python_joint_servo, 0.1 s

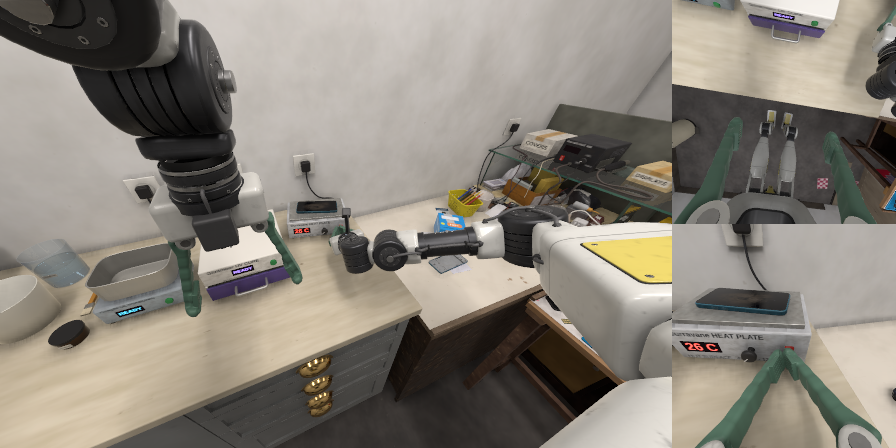R joints 96 40 -96 99 -1 -69 -91, 769 -275 37, 88 -18 -43, -12 -98 17, 0. L joints 156 6 -94 105 -79 36 -168, 434 11 279, 0 0 -100, 0 -100 0, 124. Torso joints 445. Head -22 38. Camera 201 -32 548, 73 -30 -61, -37 -93 0
right.servo_j([1.668, 0.699, -1.673, 1.722, -0.010, -1.207, -1.585])
right.gripper.move(0.000)
left.servo_j([2.718, 0.097, -1.641, 1.833, -1.380, 0.625, -2.939])
left.gripper.move(0.124)
torso.move(0.445)
head.move(-0.383, 0.662)

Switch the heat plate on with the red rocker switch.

right.servo_j([1.646, 0.701, -1.628, 1.740, -0.059, -1.229, -1.582])
